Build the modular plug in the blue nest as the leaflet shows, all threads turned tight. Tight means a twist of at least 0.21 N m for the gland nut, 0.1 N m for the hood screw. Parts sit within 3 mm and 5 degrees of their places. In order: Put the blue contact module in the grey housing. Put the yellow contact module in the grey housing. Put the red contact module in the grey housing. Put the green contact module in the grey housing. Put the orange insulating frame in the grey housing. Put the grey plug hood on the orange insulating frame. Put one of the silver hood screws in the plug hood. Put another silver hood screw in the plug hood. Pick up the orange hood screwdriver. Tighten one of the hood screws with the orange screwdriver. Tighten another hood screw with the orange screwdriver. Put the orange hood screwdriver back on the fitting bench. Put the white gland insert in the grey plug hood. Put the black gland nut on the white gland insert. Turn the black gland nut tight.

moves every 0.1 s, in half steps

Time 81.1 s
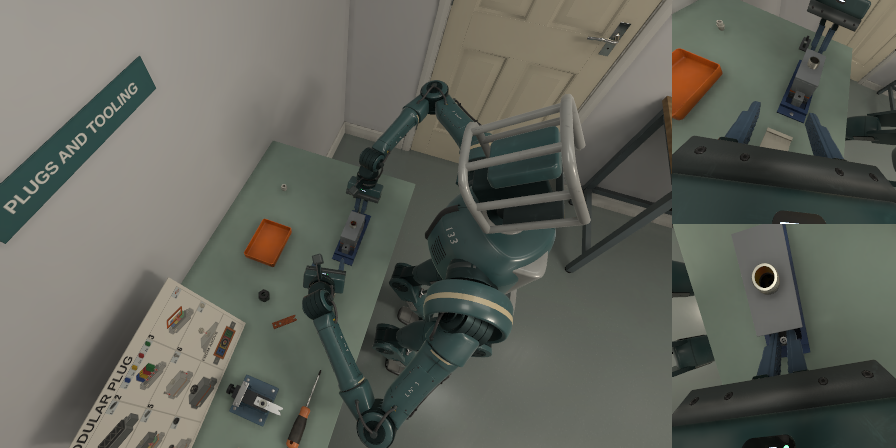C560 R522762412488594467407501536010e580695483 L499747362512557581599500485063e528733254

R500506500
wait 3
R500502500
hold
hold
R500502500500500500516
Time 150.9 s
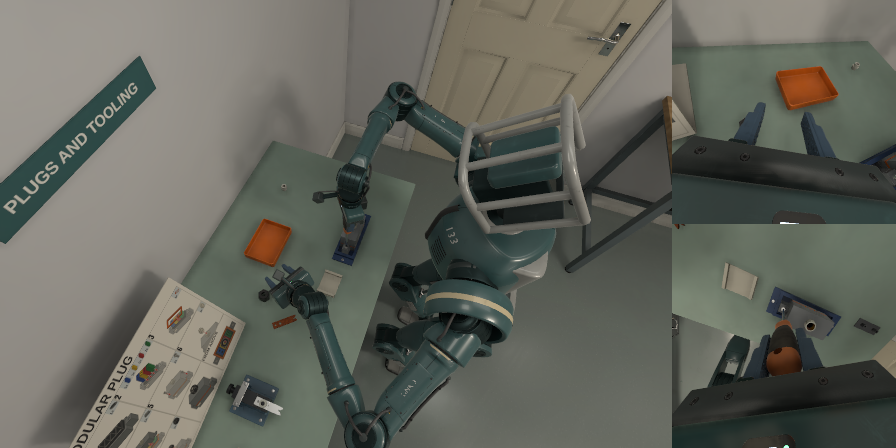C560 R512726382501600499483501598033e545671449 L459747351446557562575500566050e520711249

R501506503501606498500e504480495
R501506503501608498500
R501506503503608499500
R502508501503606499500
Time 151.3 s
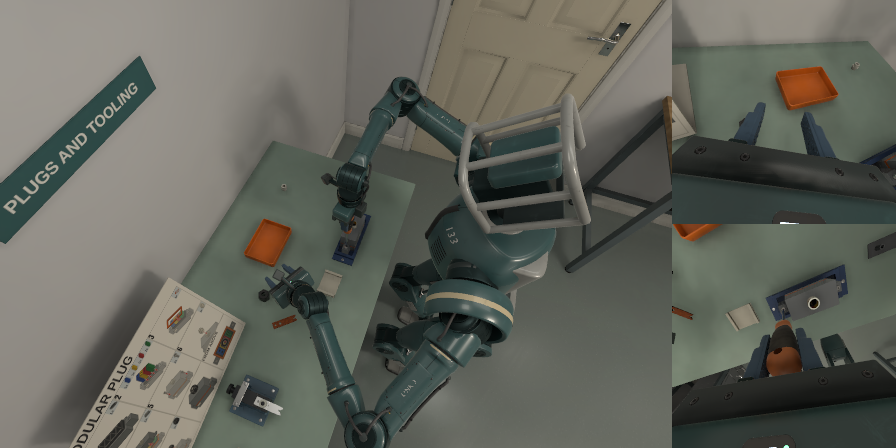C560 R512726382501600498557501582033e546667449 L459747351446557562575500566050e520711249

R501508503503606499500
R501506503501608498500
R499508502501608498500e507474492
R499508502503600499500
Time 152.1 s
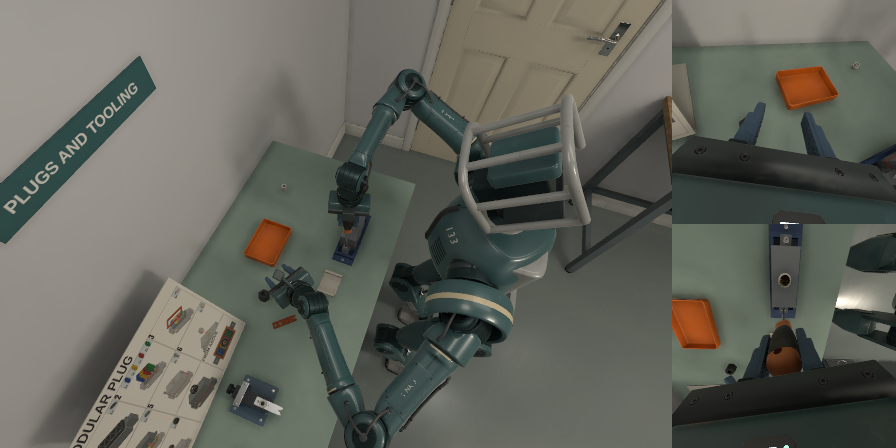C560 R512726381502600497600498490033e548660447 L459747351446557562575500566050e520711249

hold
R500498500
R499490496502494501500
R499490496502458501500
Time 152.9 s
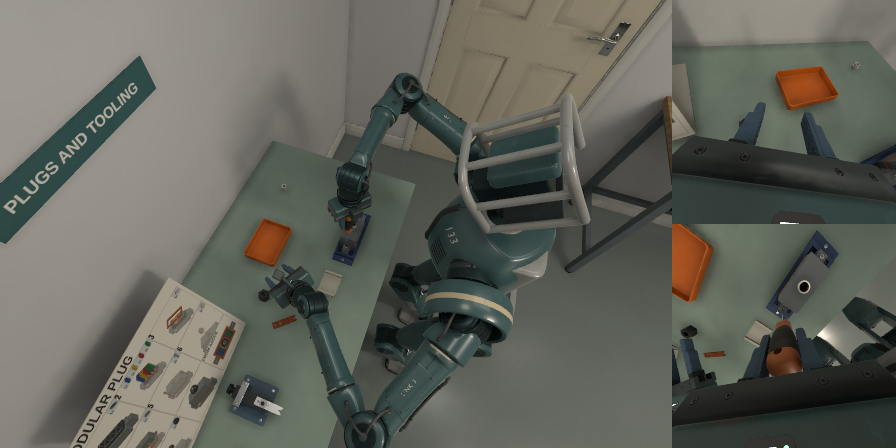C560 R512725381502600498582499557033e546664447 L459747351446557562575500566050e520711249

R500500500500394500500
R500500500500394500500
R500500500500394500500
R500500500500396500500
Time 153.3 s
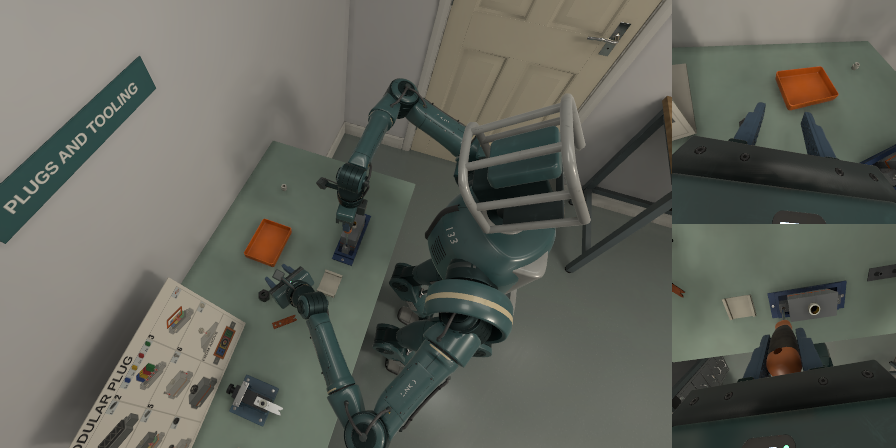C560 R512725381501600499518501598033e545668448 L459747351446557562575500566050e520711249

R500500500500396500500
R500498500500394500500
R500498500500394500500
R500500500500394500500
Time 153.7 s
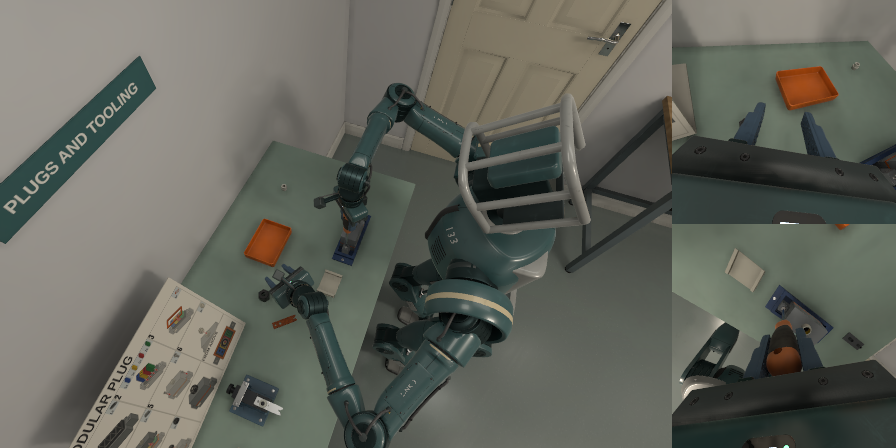C560 R512725381501600499444501583033e544672449 L459747351446557562575500566050e520711249

R500500500500394500500
R500500500500394500500
R502500501500394500500e499508502
R500500500500394500500
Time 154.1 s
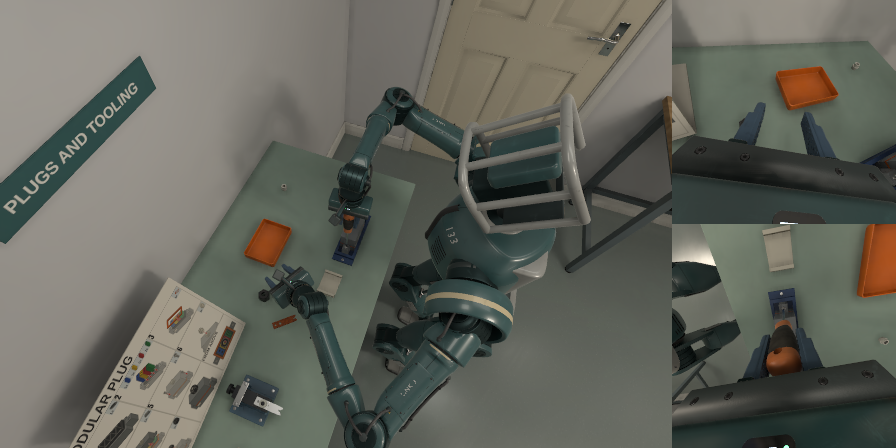C560 R512725381500600499402500519033e544676449 L459747351446557562575500566050e520711249

R500498500500394500500
R500500500500394500500
R502500501500394500500
R500500500502394501500
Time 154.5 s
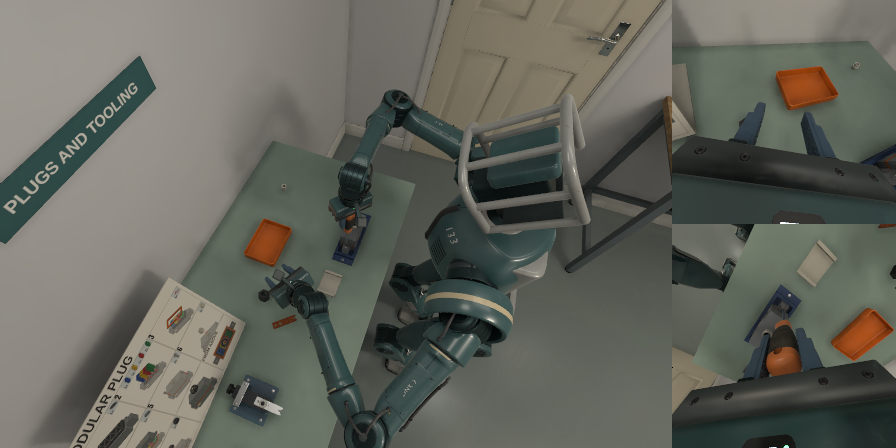C560 R512725382500600498417498444033e543679450 L459747351446557562575500566050e520711249

R500500500502394501500
R501500498500394500500
R500500500500402500500
R500500500500438500500
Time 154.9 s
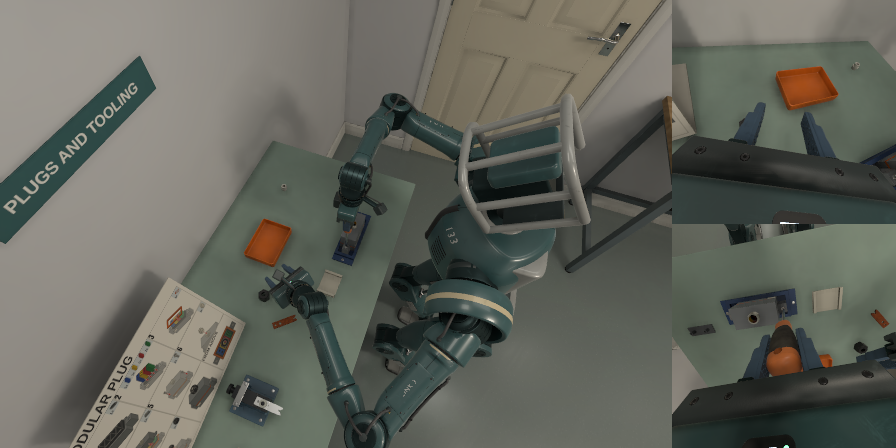C560 R512725382500600498479497402033e543681450 L459747351446557562575500566050e520711249

R500498500500476500500
hold
R500500500
hold
R500504500
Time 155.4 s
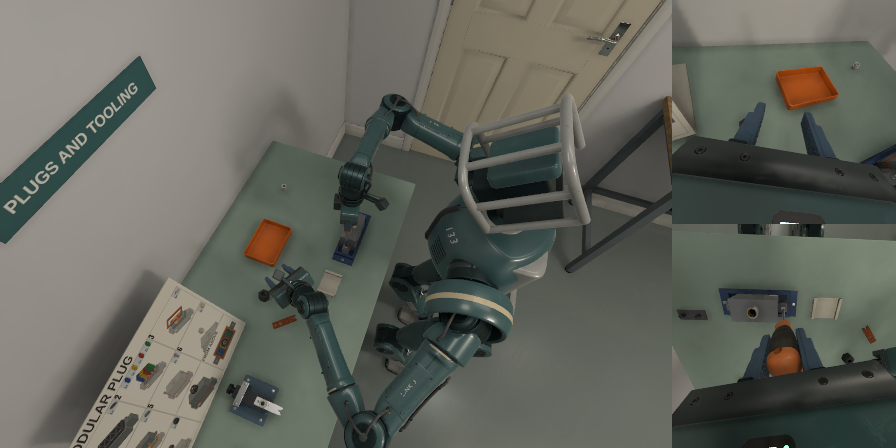C560 R512725382500600497490497401033e543682450 L459747351446557562575500566050e520711249

R500508500
R500510500
R500510500501508498500
R500506500500544500500
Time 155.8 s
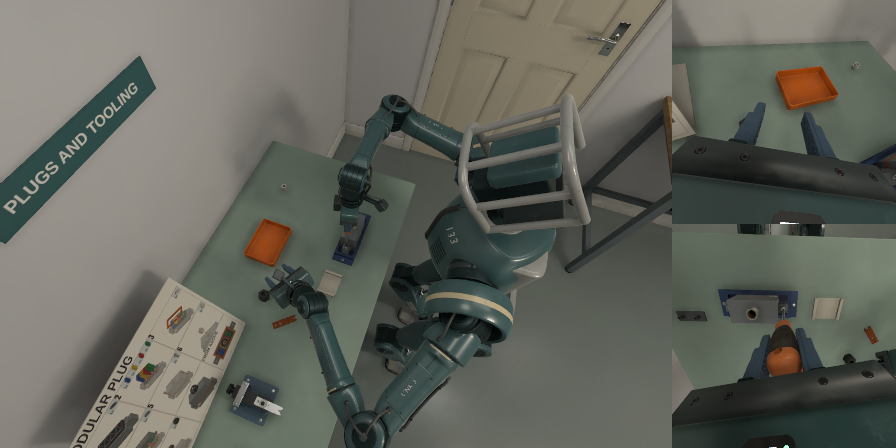C560 R512726382500600498488498401033e543683450 L459747351446557562575500566050e520711249

R500506500500582500500
R500506500500602500500e502488501
R500506500500606500500
R500506500500606500500
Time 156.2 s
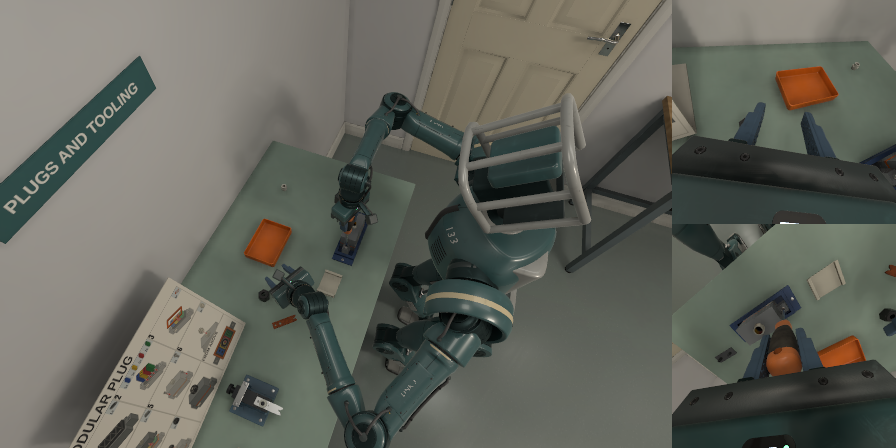C560 R512726381500600498428499430033e543680450 L459747351446557562575500566050e520711249

R500506500500606500500
R500506500500608500500
R500506500500608500500e503484499
R500506500500608500500
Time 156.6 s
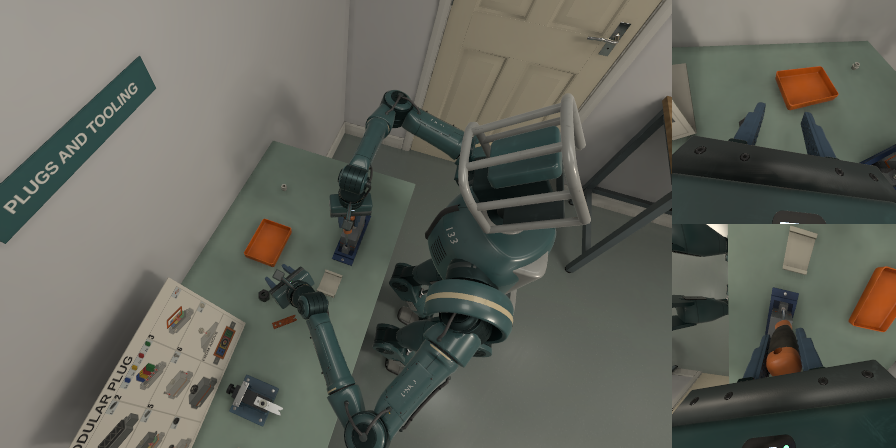C560 R512726381500600499400500501033e543677449 L459747351446557562575500566050e520711249

R500506500500606500500
R500506500500606500500
R500506500498608499500
R500506500498608499500
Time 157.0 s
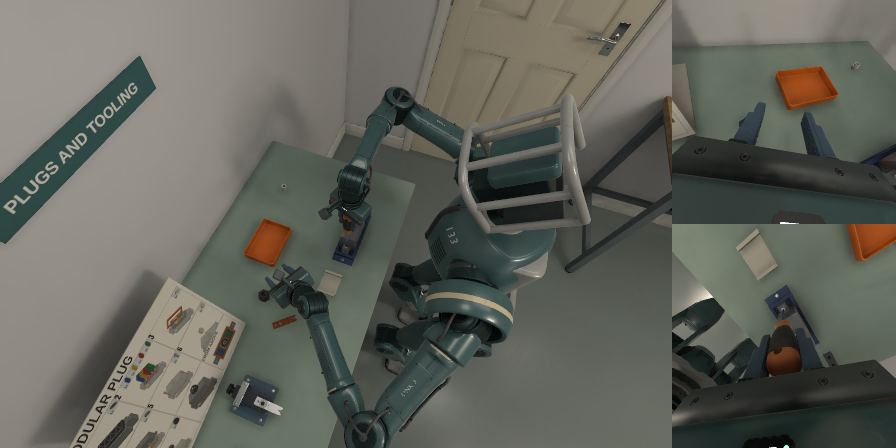C560 R512726381500600500430500571033e543675449 L459747351446557562575500566050e520711249

R500506500500608500500e503486499
R501506498500608500500
R500506500500606500500
R500506500498606499500e504484499
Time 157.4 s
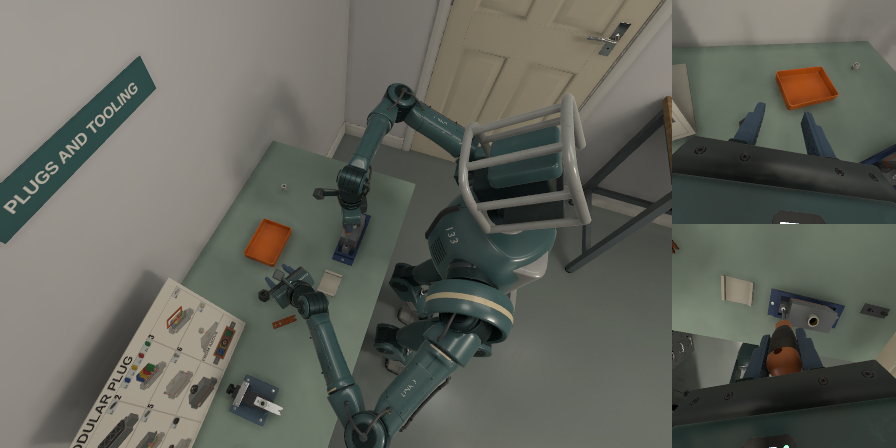C560 R512726381501600500501500600033e544672448 L459747351446557562575500566050e520711249

R500506500498608499500
R501508498500608500500
R501508498500606500500
R501508498498606499500
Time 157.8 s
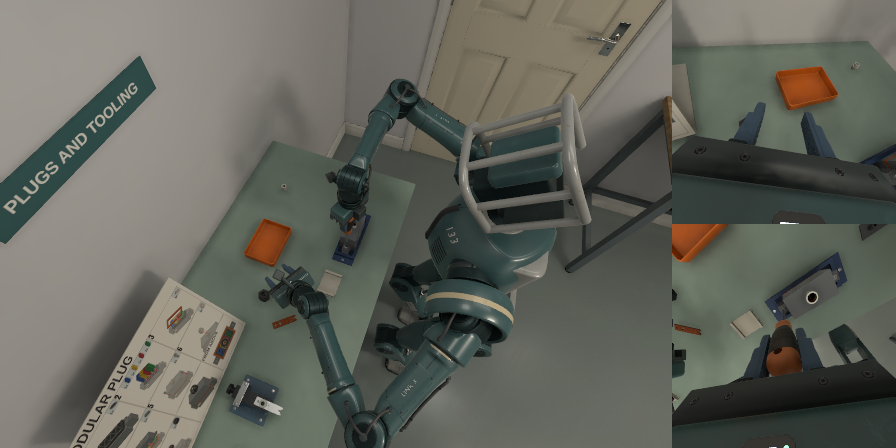C560 R512726381502600499571499570033e545668448 L459747351446557562575500566050e520711249

R500508500498608499500
R500508500498608499500e508476496
R501508498500600500500e508474494
R501508498500564500500e503488497
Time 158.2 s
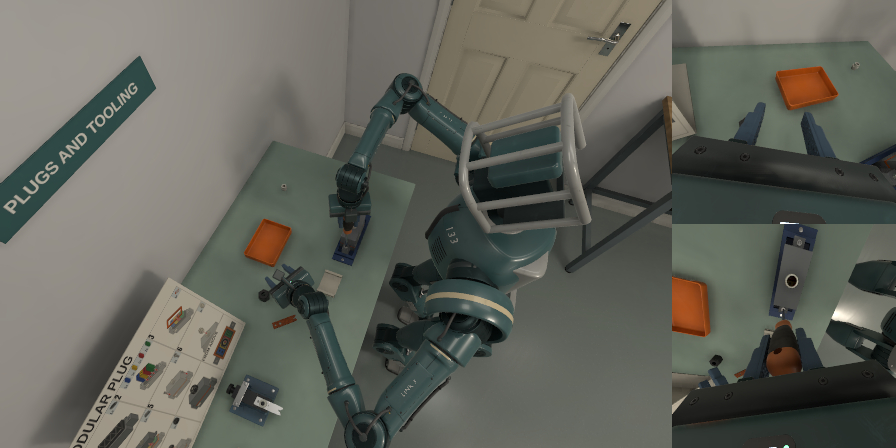C560 R512726381502600498600498501033e546663447 L459747351446557562575500566050e520711249

hold
hold
hold
R500498500
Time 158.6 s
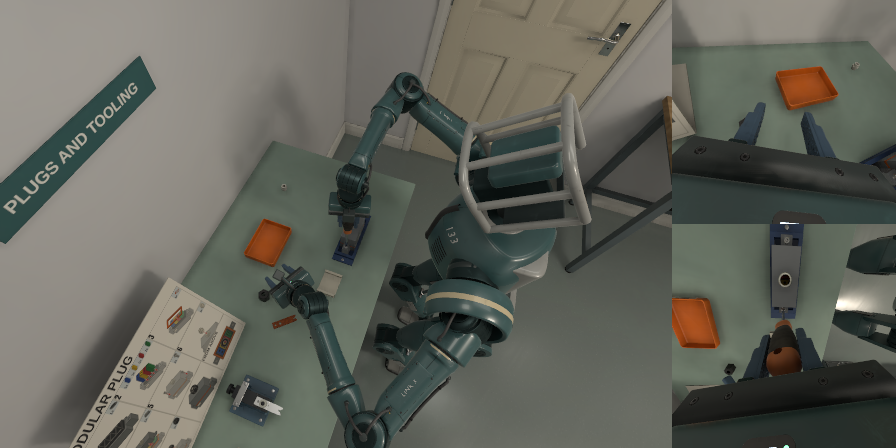C560 R512726381501600498600498491033e547662447 L459747351446557562575500566050e520711249

R500492500497494501500
R500490500497458501500
R500494500500418500500
R500498500500398500500
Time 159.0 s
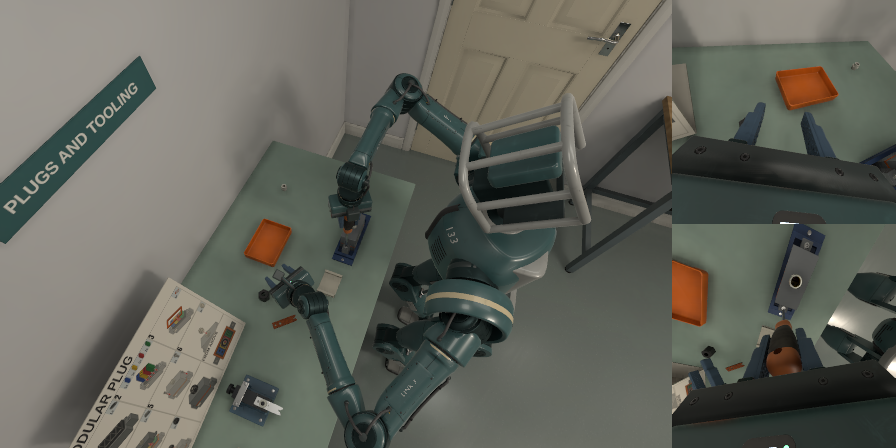C560 R512725381501600498595499531033e546664448 L459747351446557562575500566050e520711249

R500500500500394500500
R500500500500394500500
R500500500502396501500
R500500500502394501500
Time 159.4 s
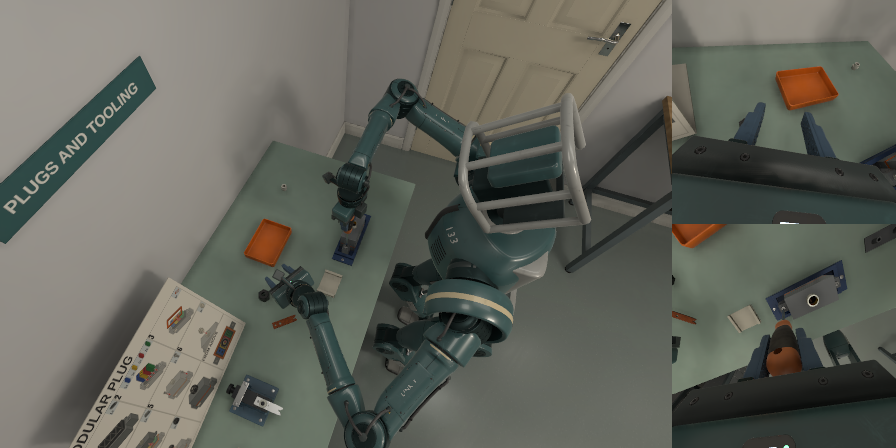C560 R512725381501600499546500589033e545668448 L459747351446557562575500566050e520711249

R500500500500394500500
R500500500500394500500
R500500500500394500500
R500500500500394500500
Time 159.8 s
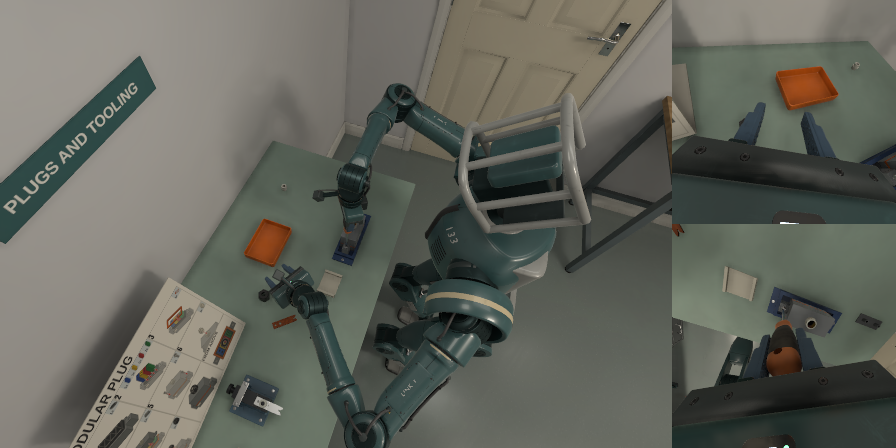C560 R512725381501600499469501595033e544672449 L459747351446557562575500566050e520711249

R500500500500394500500
R499498502500394500500
R500498500500394500500
R500500500500396500500
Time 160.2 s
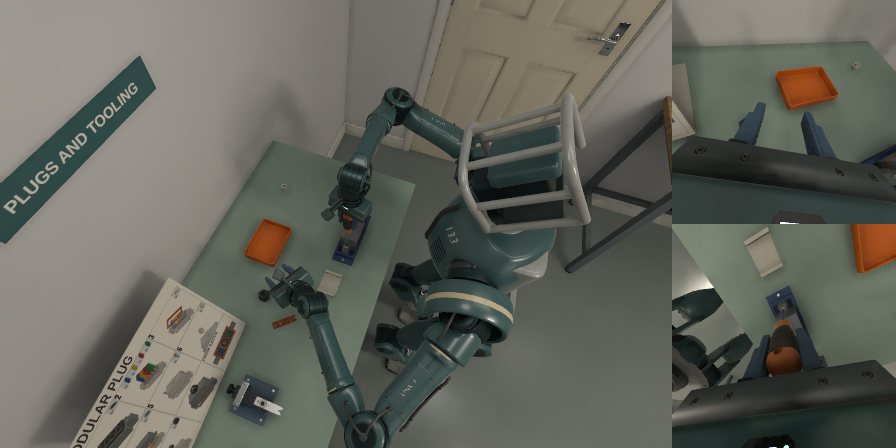C560 R512725381500600499411500545033e543676449 L459747351446557562575500566050e520711249

R500500500500394500500
R502500501500394500500
R500500500500394500500
R500500500502394501500
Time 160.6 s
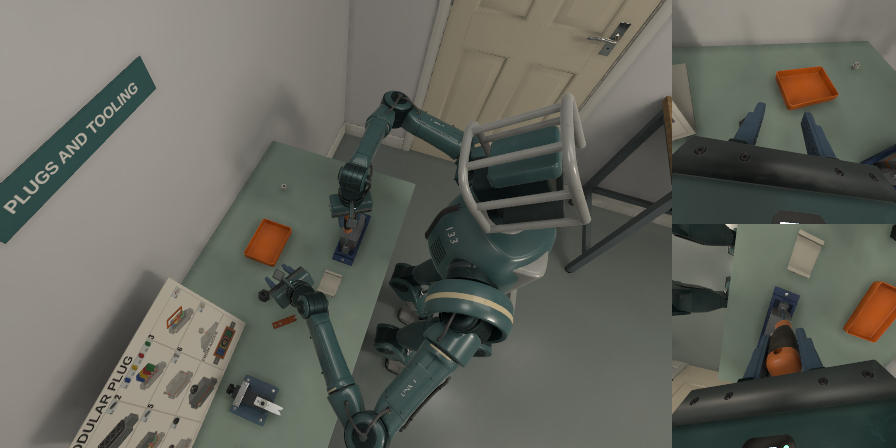C560 R512725382500600498405499469033e543679450 L459747351446557562575500566050e520711249

R500500500502394501500
R501500498500394500500
R501500498501394498500
R500500500500394500500
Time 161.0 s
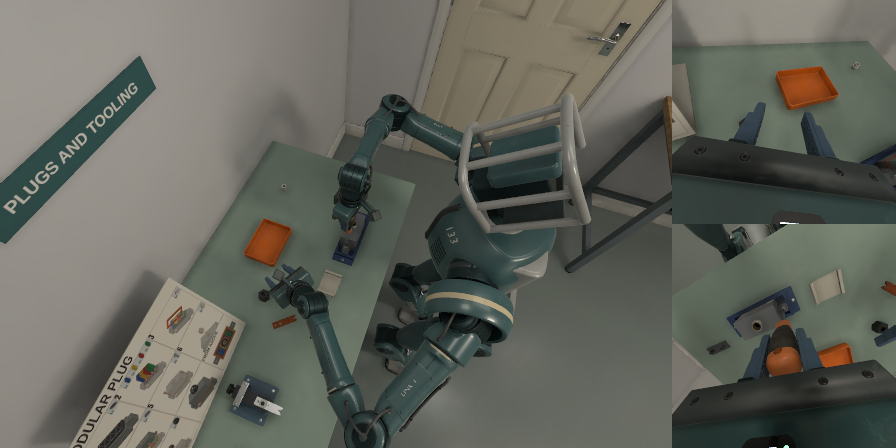C560 R512725381500600498455498411033e542682450 L459747351446557562575500566050e520711249

R500500500500402500500
R502504501500438500500
R500506500
R500510500500496500500
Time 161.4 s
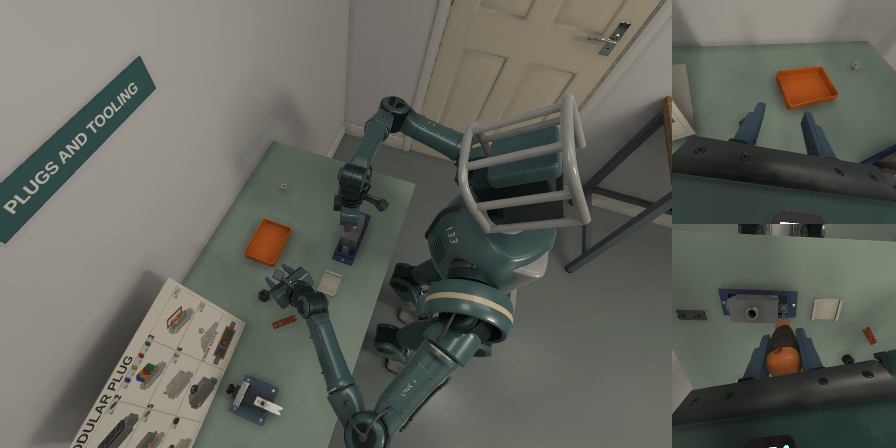C560 R512726382500600498491498400033e542684450 L459747351446557562575500566050e520711249

R500510500500506500500
R500506500500544500500e502490501
R500506500500586500500
R500506500500606500500
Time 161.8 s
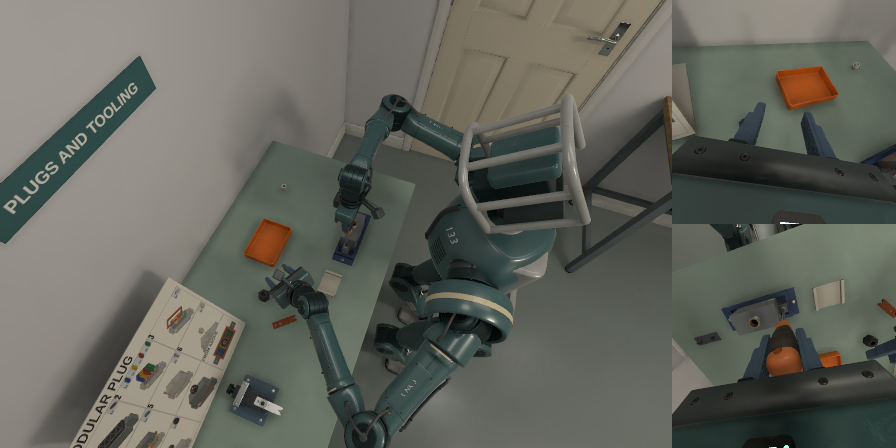C560 R512727381500600498452498412033e543682450 L459747351446557562575500566050e520712249

R500506500500608500500
R500506500500608500500
R500506500500610500500
R500506500498610499500
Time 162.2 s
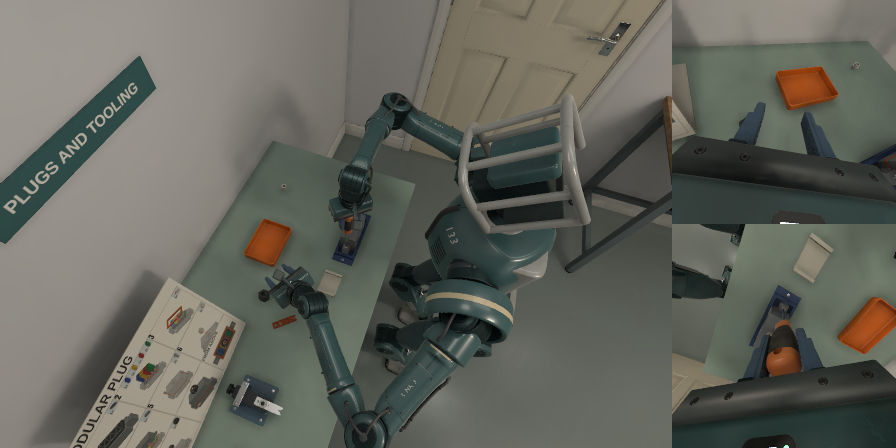C560 R512727381499600499404499473033e543680450 L459747351446557562575500566050e520711249

R499506502498610499500
R500506500498610499500e502488501
R500506500500610500500
R500506500500610500500
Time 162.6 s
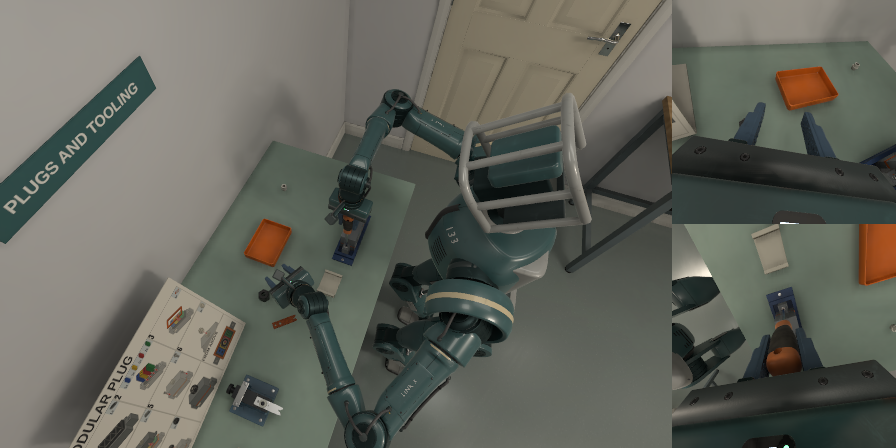C560 R512727381500600499414500550033e543678449 L459747351446557562575500566050e520711249

R500506500500610500500
R500506500498610499500
R500506500498610499500e504484499
R501506498498610499500
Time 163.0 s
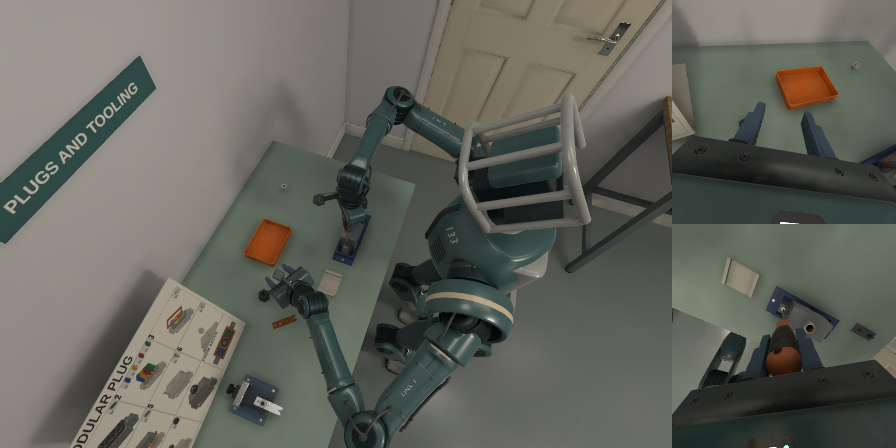C560 R512727381501600499476501597033e544675449 L459748351446557562575500566050e520711249

R501506498500610500500
R501506498500610500500
R500506500498610499500
R500508500498608499500
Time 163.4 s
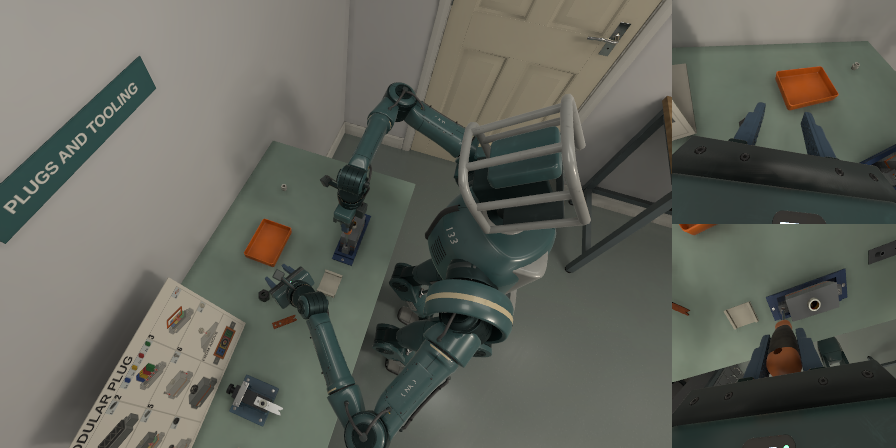C560 R512727381501600499553500585033e544672449 L459747351446557562575500566050e520711249

R501508498498610499500
R499508497500610500500e505480497
R499508497498610499500e505478497
R500508500498610499500
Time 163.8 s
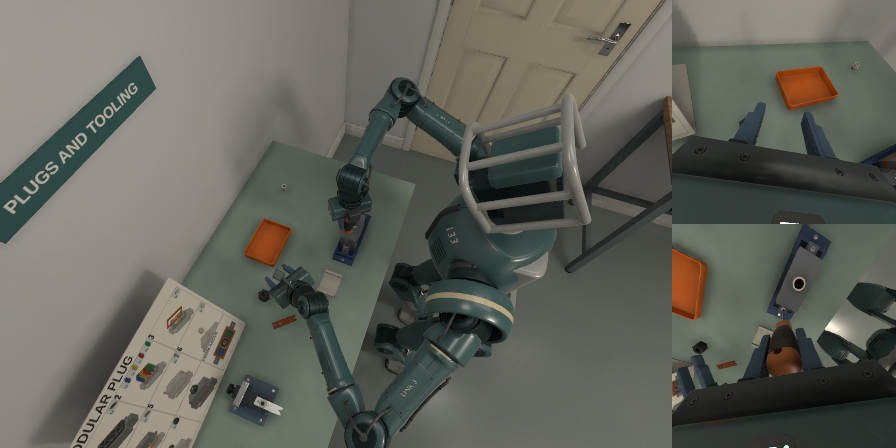C560 R512727381502600499598499521033e545667448 L459747351446557562575500566050e520711249

R500508500497602501500
R500508500500564500500
R498508499500526500500
hold
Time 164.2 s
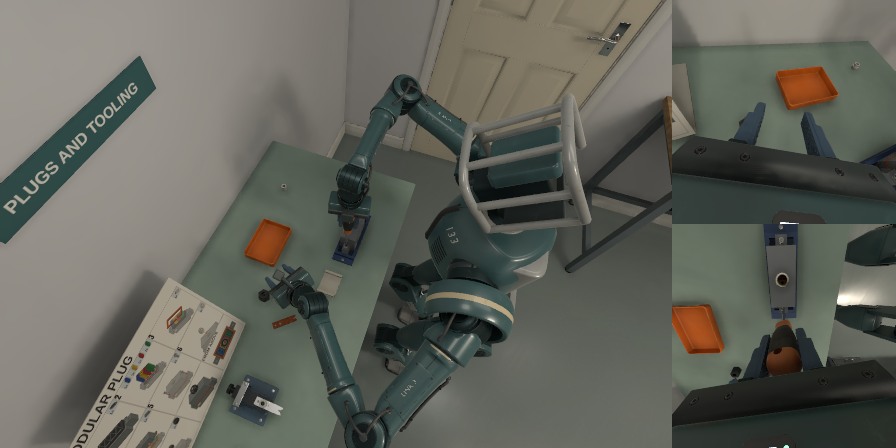C560 R512727381501600498599498483033e546665448 L459747351446557562575500566050e520711249

hold
R500498500
R500492500498494499500
R500490500498456499500
R500494500500418500500
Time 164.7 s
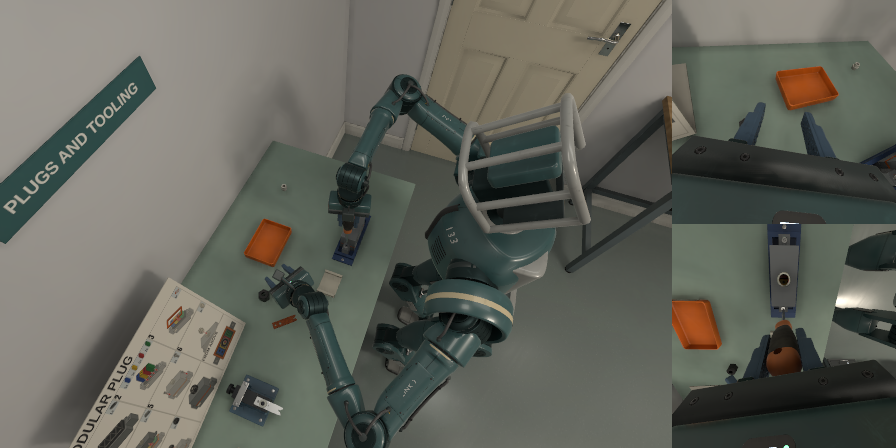C560 R512726381502600498600498496033e546665448 L459747351446557562575500566050e520711249

R500498500500398500500
R500500500500394500500
R500500500500394500500
R500500500500396500500
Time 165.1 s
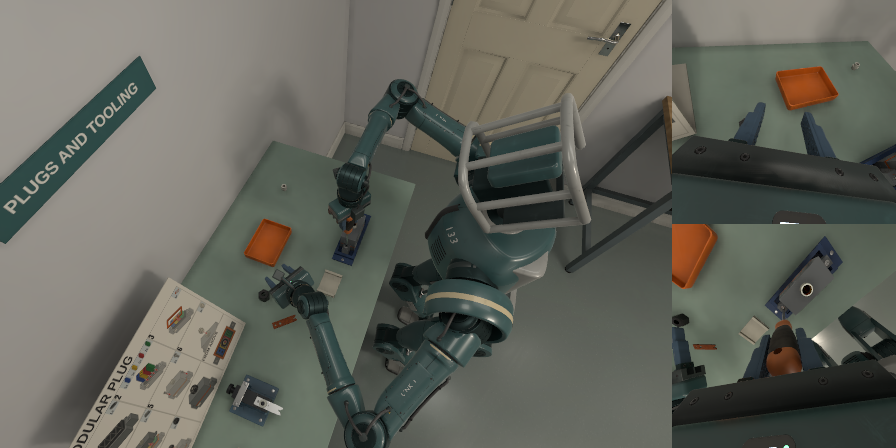C560 R512725381502600498575500567033e545669449 L459747351446557562575500566050e520711249

R500500500500396500500
R500500500500394500500
R500500500500394500500
R500500500500394500500
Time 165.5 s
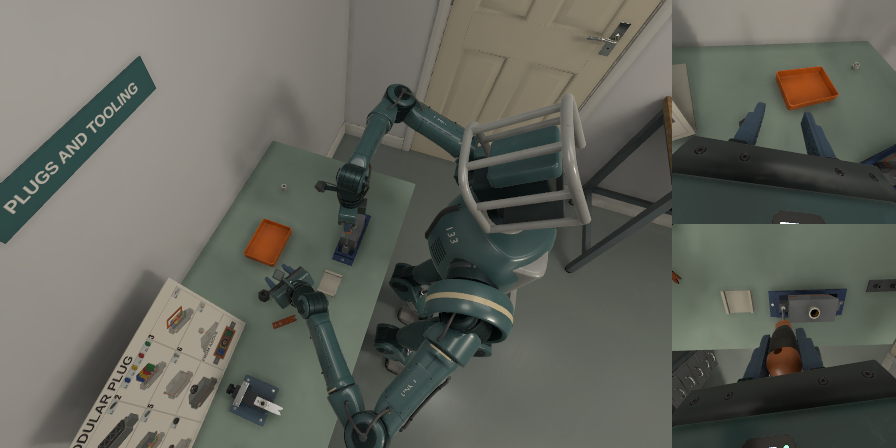C560 R512725381502600499506501600033e544673449 L459747351446557562575500566050e520711249

R500498500500394500500
R500500500500394500500
R500500500500394500500
R500500500500394500500
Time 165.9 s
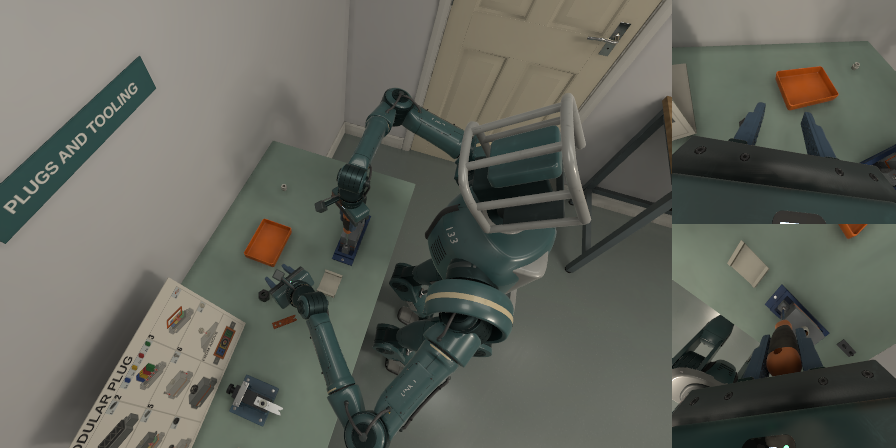C560 R512725381501600500434501575033e543676449 L459747351446557562575500566050e520711249

R500500500500394500500
R500500500500394500500
R500498500500394500500
R500500500500394500500
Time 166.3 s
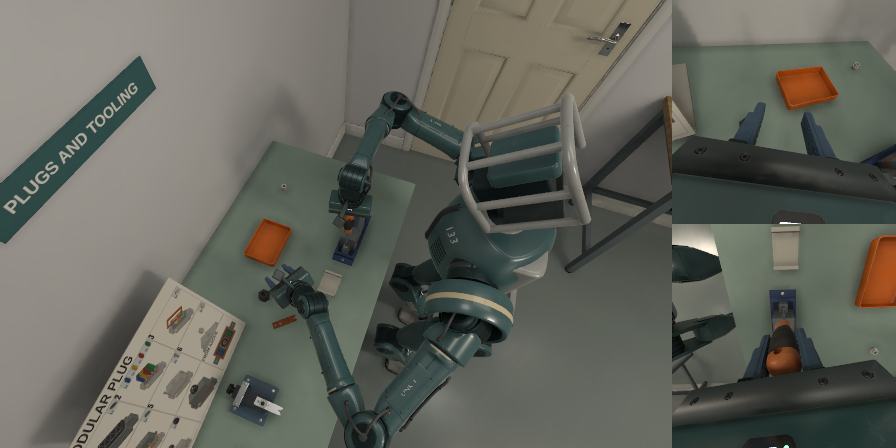C560 R512725381500600499400500506033e543679449 L459747351446557562575500566050e520711249

R500500500500394500500
R500500500500394500500
R500500500500394500500
R502500501500394500500
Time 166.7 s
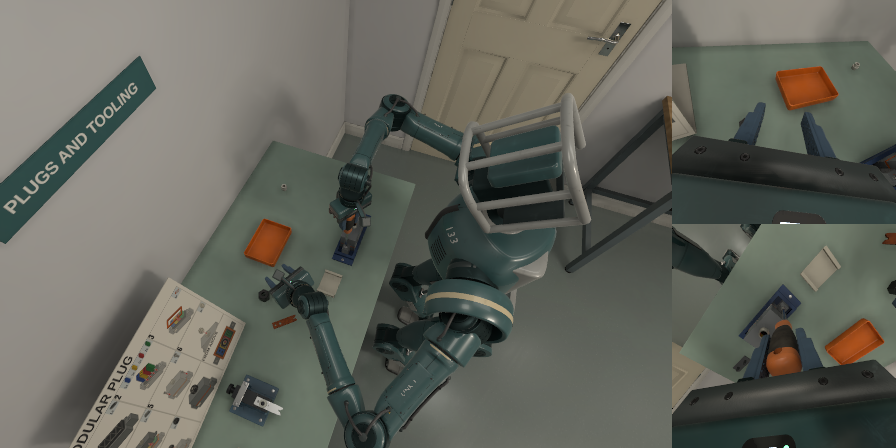C560 R512726382500600498425498434033e542682450 L459747351446557562575500566050e520711249

R502498501502394501500
R500500500502402501500
R501504498501438498500
R500508500
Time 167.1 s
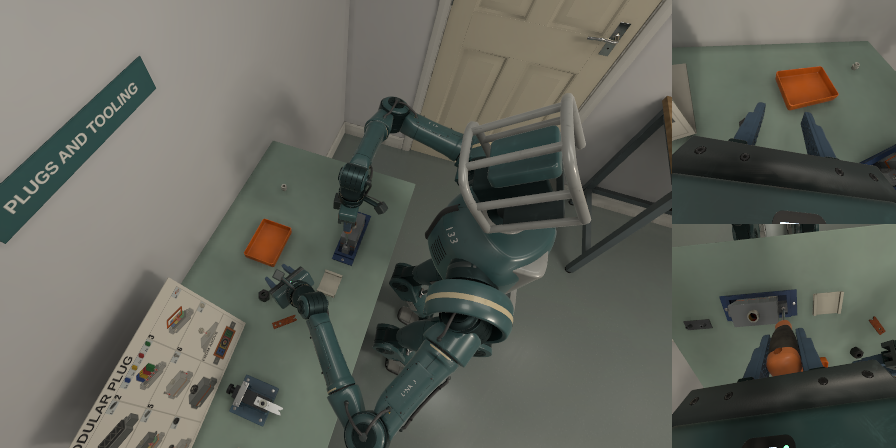C560 R512726382500600498481498402033e542684450 L459747351446557562575500566050e520711249

R500510500500496500500
R500510500499506502500
R500506500500544500500
R500506500500584500500e502488501
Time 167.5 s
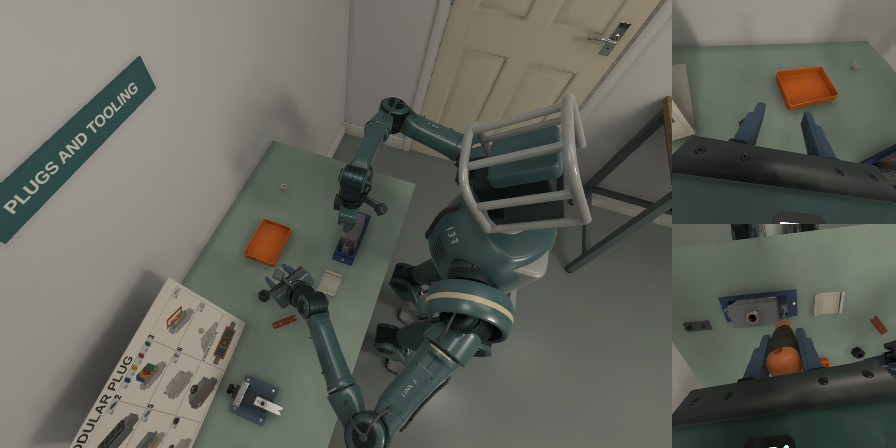C560 R512727382499600498470498405033e542685450 L459747351446557562575500566050e520711249

R500506500500602500500
R500506500500606500500
R499506502498608499500
R499506502498608499500
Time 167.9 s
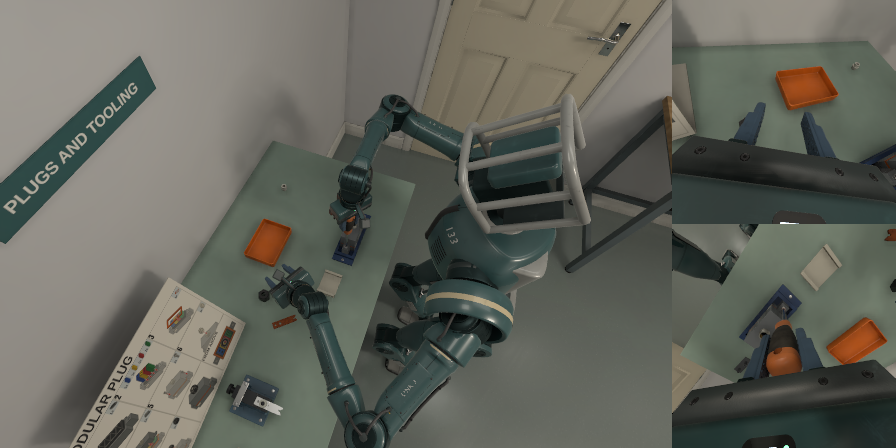C560 R512727381499600499413499451033e543682450 L459747351446557562575500566050e520711249

R500506500500608500500
R500506500501608498500
R500506500500608500500
R500506500500606500500
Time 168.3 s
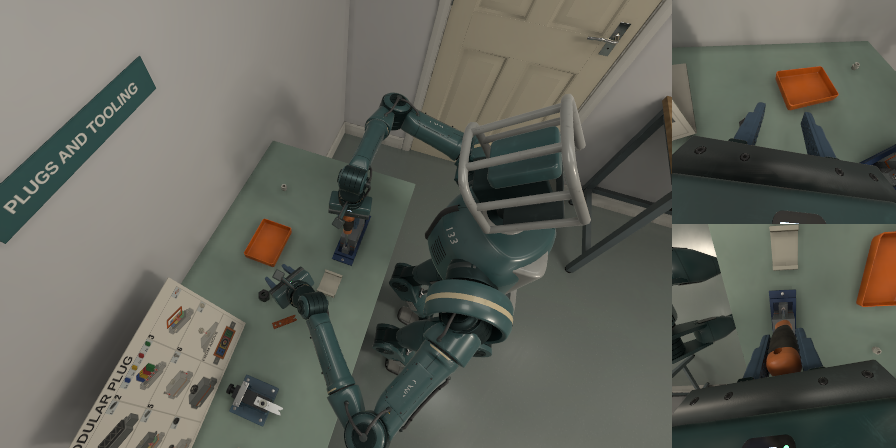C560 R512727381500600499404500527033e543680450 L459747351446557562575500566050e520711249

R500506500500606500500e502488501
R500506500500608500500
R500506500500608500500
R500506500498608499500
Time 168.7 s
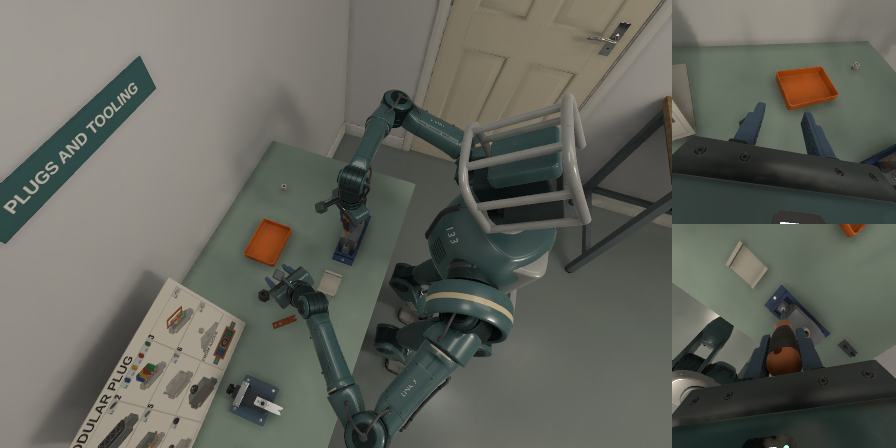C560 R512727381501600500451501587033e543678449 L459747351446557562575500566050e520711249

R500506500498608499500e504486501
R501506498500608500500
R501506498500608500500
R500506500498608499500
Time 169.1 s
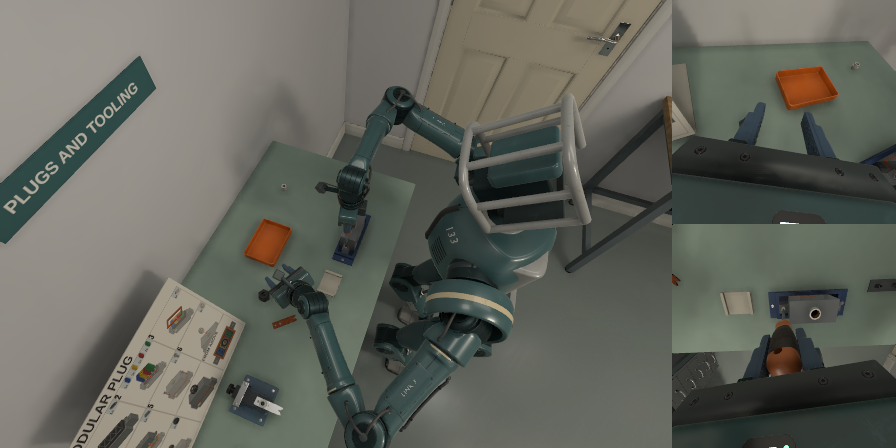C560 R512727381501600500527500596033e543674449 L459747351446557562575500566050e520711249

R500506500498608499500
R501508498498608499500
R501508498500606500500
R501508498498606499500e506480500
